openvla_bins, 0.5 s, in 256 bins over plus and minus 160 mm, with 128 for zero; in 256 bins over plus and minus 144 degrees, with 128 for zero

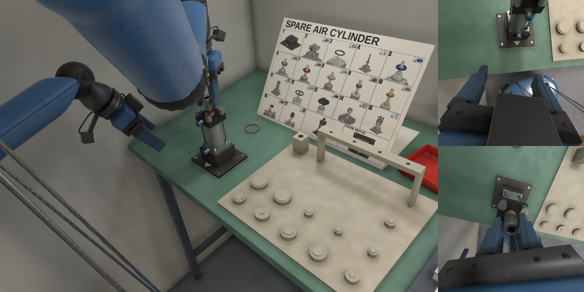R -28 -114 862, 16 78 61, 91 13 -40, 30. L -161 -26 847, 58 48 66, 44 50 -74, 80. Base. Camera 1431, -15 -77 -61

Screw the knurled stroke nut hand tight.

128 128 129 129 133 132 48 128 128 128 128 128 128 217 128 128 128
